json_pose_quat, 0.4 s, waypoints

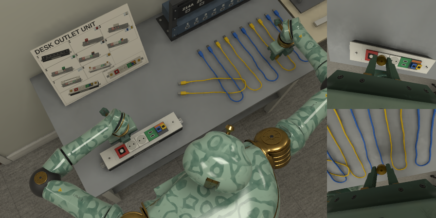R 415 -609 94, 1 0 -100, 0 -100 0, 26. L 417 128 120, 1 -1 -100, 1 -100 1, 26. Base. Camera 34 164 1430, 29 -16 -94, -50 -86 -1
{"right": {"position": [0.415, -0.609, 0.094], "rotation": [0.002, 1.000, -0.001, 0.003], "gripper": 0.026}, "left": {"position": [0.417, 0.128, 0.120], "rotation": [0.007, 1.000, 0.003, 0.006], "gripper": 0.026}, "base": [0.000, 0.000, 0.000]}

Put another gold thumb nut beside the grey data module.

{"right": {"position": [0.415, -0.609, 0.095], "rotation": [0.004, 1.000, -0.001, 0.003], "gripper": 0.014}, "left": {"position": [0.392, 0.207, 0.115], "rotation": [0.000, 1.000, 0.003, 0.003], "gripper": 0.014}}
